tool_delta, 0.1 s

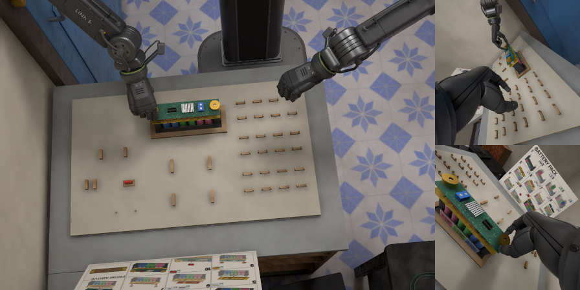R -233 1250 520, 0 100 -1, 26 -1 -97, 10, tips 11 24 105, 15 56 106, 5 38 59, -9 35 52, -18 34 48. L 111 1220 548, -12 98 -13, 96 15 23, 13, tips 12 -21 105, 13 -57 105, 6 -37 62, -8 -34 55, -18 -32 50. Base. Camera 1364, -5 95 32, 100 6 0

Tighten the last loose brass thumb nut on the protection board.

R500500500500500500500t505498500i498502500m500500499r500500500l500500500 L500500500500500500499t500500500i500500500m500500500r500500499l500500500 B500500500
